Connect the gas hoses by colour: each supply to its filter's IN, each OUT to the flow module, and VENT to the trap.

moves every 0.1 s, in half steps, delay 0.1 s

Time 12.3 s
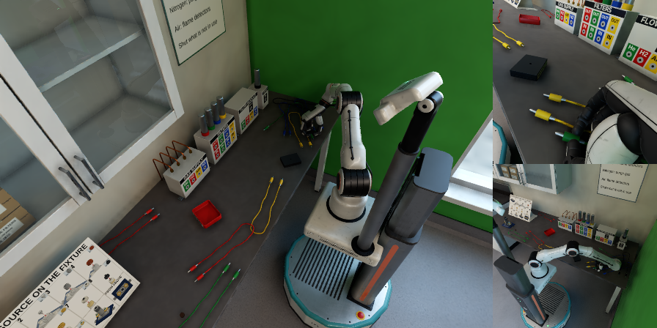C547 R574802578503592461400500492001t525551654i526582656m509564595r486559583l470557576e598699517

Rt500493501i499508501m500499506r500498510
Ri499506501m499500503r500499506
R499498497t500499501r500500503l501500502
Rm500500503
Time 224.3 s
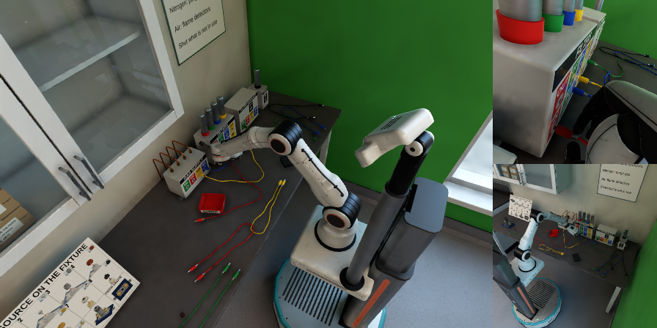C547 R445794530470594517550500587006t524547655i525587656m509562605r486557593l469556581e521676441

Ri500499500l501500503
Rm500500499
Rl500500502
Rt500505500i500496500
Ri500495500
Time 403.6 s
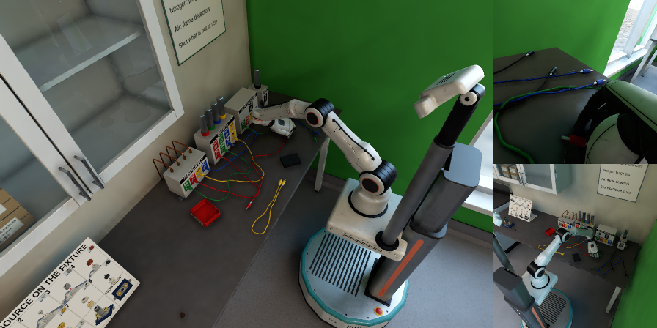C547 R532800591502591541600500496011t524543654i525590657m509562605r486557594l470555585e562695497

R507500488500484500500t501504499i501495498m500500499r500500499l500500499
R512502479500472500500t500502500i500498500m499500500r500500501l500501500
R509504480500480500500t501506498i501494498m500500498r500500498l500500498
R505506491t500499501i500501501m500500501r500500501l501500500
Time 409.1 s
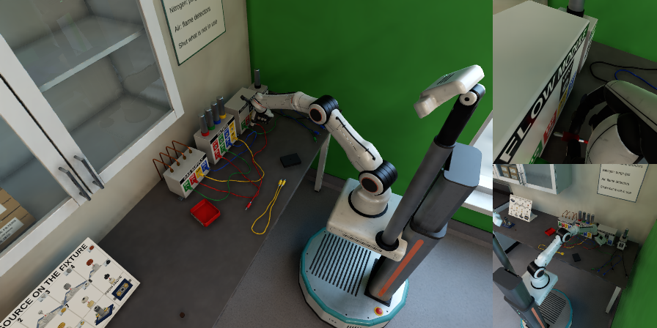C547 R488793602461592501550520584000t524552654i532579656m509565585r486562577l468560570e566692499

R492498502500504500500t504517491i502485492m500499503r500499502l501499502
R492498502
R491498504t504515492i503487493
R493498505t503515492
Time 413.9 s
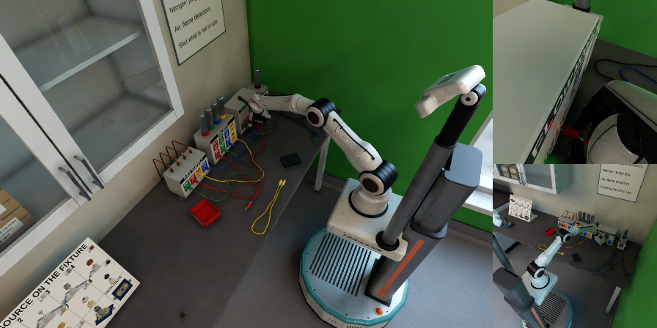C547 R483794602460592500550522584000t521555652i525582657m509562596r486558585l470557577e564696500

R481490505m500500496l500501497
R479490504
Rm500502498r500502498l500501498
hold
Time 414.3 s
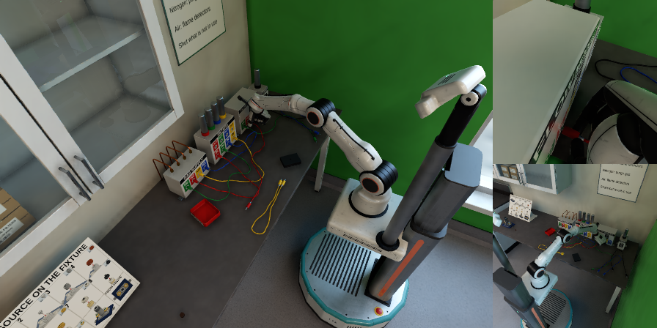C547 R483794602460591501550522584000t521555651i525582657m509562591r486559581l469559573e564697500

hold
R482490504
R483490506
R484490507
R484490507501496498500
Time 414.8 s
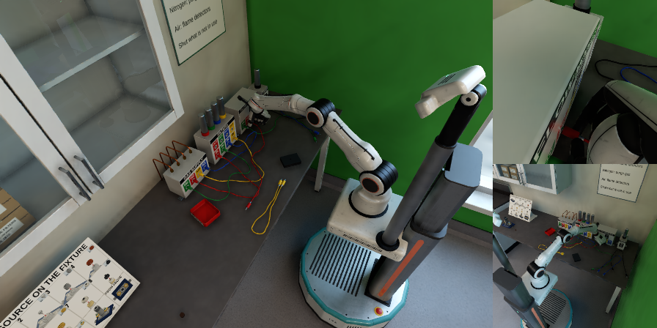C547 R483794603459591501550522584000t521556651i525582657m509564590r486560580l469560572e563698500

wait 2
R488490500
hold
R491490500t506522489i506472483m500500499r500501499
R506494497t502508497i502489496m500500499r500501500
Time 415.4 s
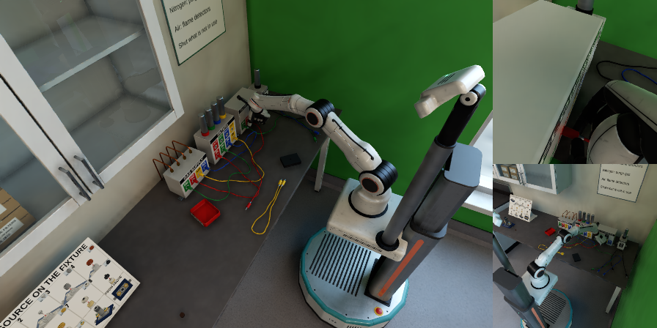C547 R483794603460592500550521584000t521556651i525582657m509564590r486560580l469560572e563698501

R523498492t500499500i500499500m500500501r500499500
R523500492i500501499m500500501r500499500
R515494495t499497499i500503499
R509470496t499497500i499504500
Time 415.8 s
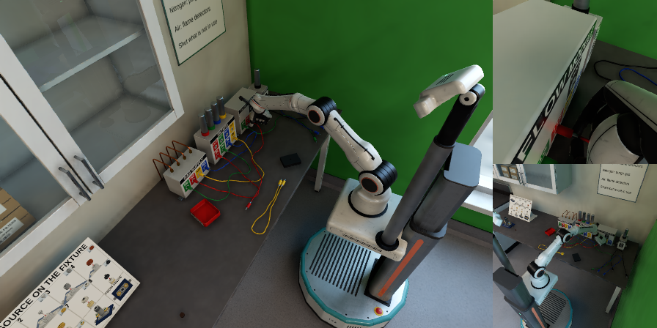C547 R486794602460592500549521585000t521554651i525583657m509564590r486560580l469560572e565694499

R513446489t500494501i499507500m500499502r500500502l500499502
R524432461503492499500t502494502i499505499m500499507r500499505
R534438432503482499500t503495502i500503499m500498510l501497507
R523454403503472499500t503496502m499499510r500498509l501498504
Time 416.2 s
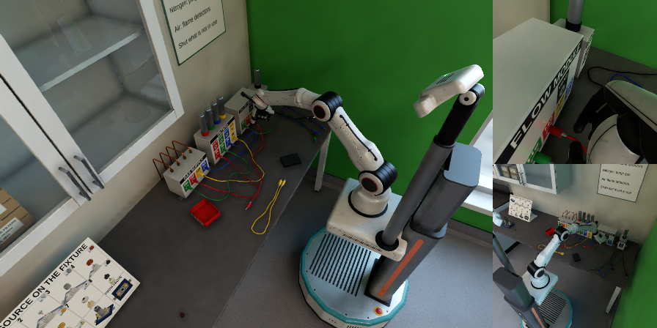C547 R491781594460592500544519588006t522548653i525589657m509562597r486559584l469558575e572681492

R508478385504462498500m499500508l501498508
R497496376504458498500t501498501m500500503r500499506
R496500381503458499500m500500503l501499506
R495500380503456499500r499500503
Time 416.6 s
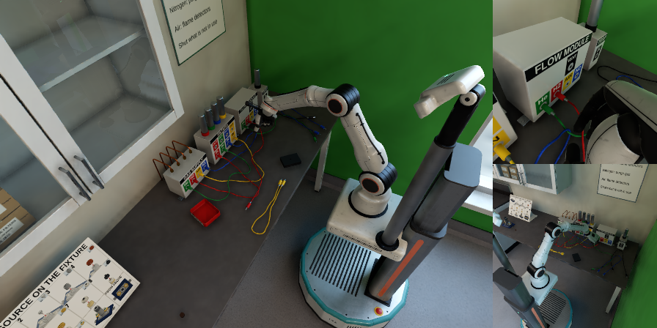C547 R491779568462592492516515598009t524545654i525589657m509562603r486557591l470556583e580666478

R495498380503456502500
R494498377503456502500
R495500380503456502500r500500501
R493502379501456503500
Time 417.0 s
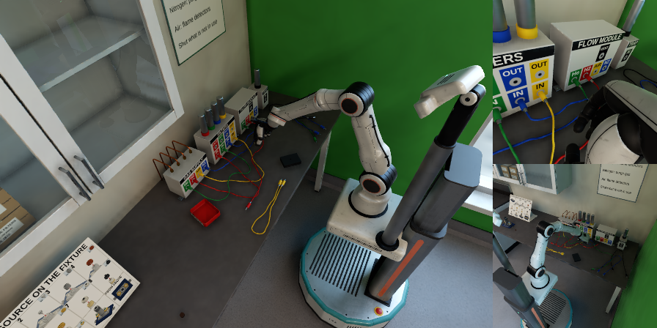C547 R490779541466593484483510598009t524545654i525589657m509561605r486557593l470555585e588658467

R493500383501458503500
R495500400501464503500
R495500424501472503500
R494500430499474502500
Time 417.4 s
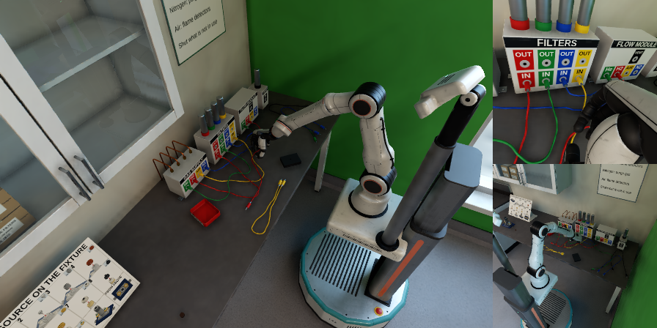C547 R489779520469593478458507590009t524545654i525589657m509561605r486557594l470555585e594655460

R495500433499476502500
R493498436501478503500
R493498439501478503500
R494496441498480503500
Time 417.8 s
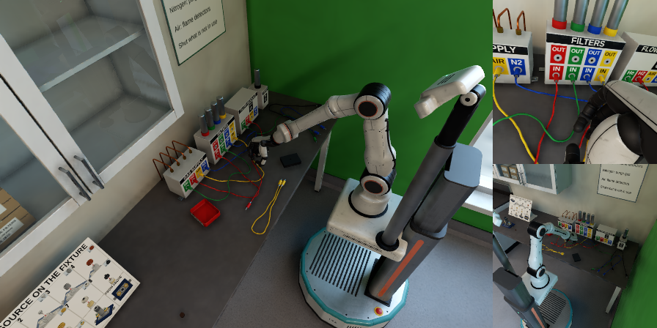C547 R489780506473593475443505582009t524545654i525589657m509561605r486557594l470555585e596653456

R492494440498478503500
R494496434498476503500
R493496427500474504500
R493498423500472504500
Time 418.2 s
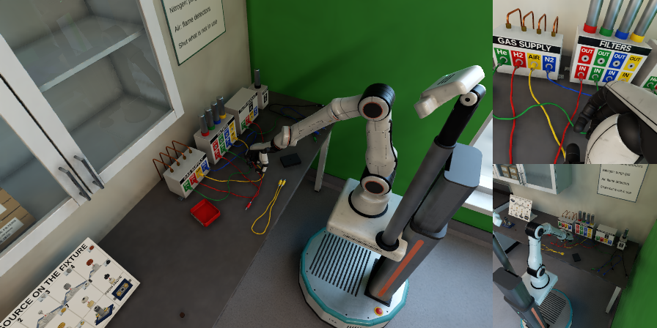C547 R488779491476593471430504571009t524545654i525589657m509561605r486557594l470555585e598652453

R493498406500466504500
R492504392500460504500
R494520402500464504500
R495542419498470503500
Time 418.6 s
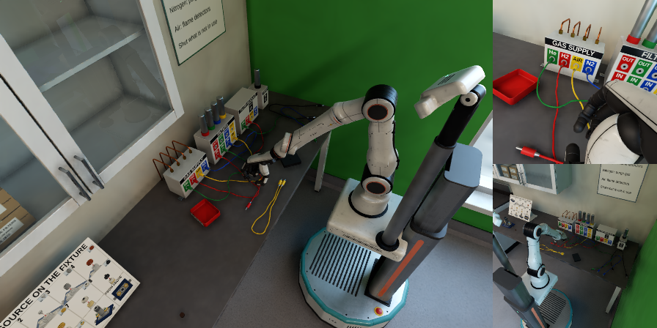C547 R487781470482593467413501550009t524545654i525589657m509561605r486557594l470555585e598652451

R495550440497478505500
R497554464498486503500
R500544488
R501522498
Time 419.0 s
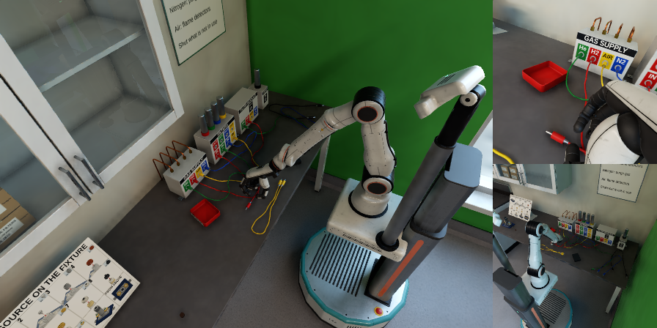C547 R486792461484592465408500540009t524545654i525589657m509561605r486557594l470555585e589655453

hold
hold
hold
R487504490498502499500
R472512480
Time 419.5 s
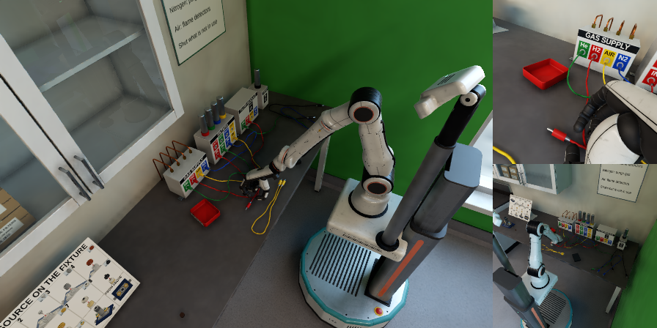C547 R486793461484592464408500540009t524545654i525589657m509561605r486557594l470555585e589655453

R472522477499502502500
R479530484499502502500
R491532492
R497530498
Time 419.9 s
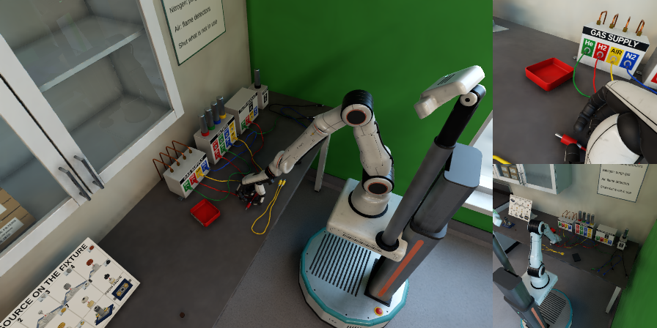C547 R480799456484592463409501541009t524545654i525589657m509561605r486557594l470555585e580659454

R502516501
hold
Rt500500501
R503500499
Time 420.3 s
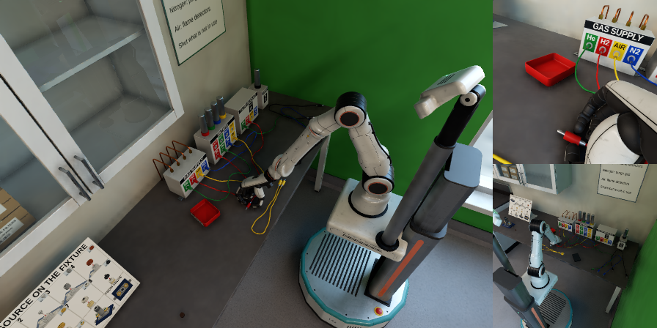C547 R480802456483592463409500541009t524545654i525589656m509561605r486557594l470555585e578660454

hold
Ri499499501
Rt500502500i500497500
Rt500504500i500495500
Ri501495500
Rt500503500i501495500
